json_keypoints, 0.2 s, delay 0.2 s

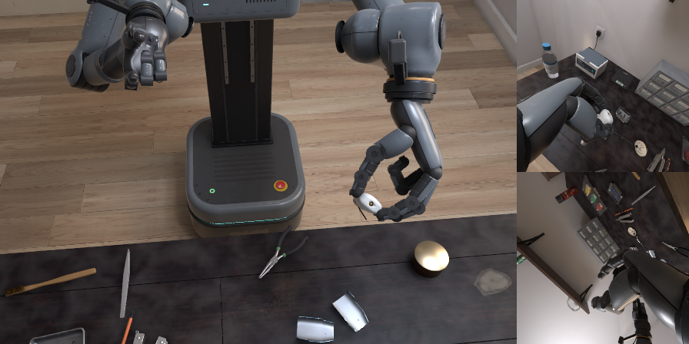R 535 -164 382, 76 21 61, 64 -9 -76, 23, tips 16 19 124, 26 74 125, 6 44 75, -13 41 66. L 755 140 300, 40 -65 -64, -66 -69 30, 28, tips 17 -21 123, 25 -64 125, 6 -67 124, -14 -43 57. Camera 1082 -44 806, -61 6 -79, 9 100 0
{"right": {"points": [443.5, -189.4, 308.1, 521.1, -162.0, 398.1, 548.5, -166.0, 365.5], "thumb": [16.2, 19.5, 124.1], "index": [26.0, 73.8, 125.2], "middle": [5.6, 43.8, 74.6], "ring": [-13.1, 40.5, 66.5]}, "left": {"points": [707.1, 218.1, 377.6, 739.3, 123.2, 307.5, 770.5, 156.2, 293.3], "thumb": [16.8, -21.3, 123.5], "index": [25.1, -64.1, 124.8], "middle": [5.6, -66.6, 124.2], "ring": [-13.6, -42.9, 56.7]}}

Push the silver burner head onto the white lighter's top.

{"right": {"points": [443.5, -189.3, 308.2, 521.1, -162.1, 398.2, 548.5, -166.0, 365.6], "thumb": [16.3, 19.0, 123.6], "index": [25.9, 74.0, 124.8], "middle": [5.6, 44.2, 74.5], "ring": [-13.3, 40.4, 66.0]}, "left": {"points": [707.5, 199.5, 336.2, 728.7, 129.6, 239.7, 751.9, 151.7, 234.2], "thumb": [18.8, -38.4, 119.5], "index": [24.0, -54.8, 121.9], "middle": [5.6, -60.3, 121.8], "ring": [-13.5, -43.0, 56.8]}}
